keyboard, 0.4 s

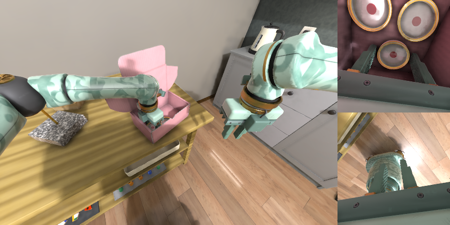R 188 288 187, -1 100 0, 100 1 1, 26. L -73 411 309, 1 100 1, 69 0 -72, 67. Base. Head 0 46. Camera 428, 0 72 69, 100 0 0

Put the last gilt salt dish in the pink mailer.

L> a1 r58 s2
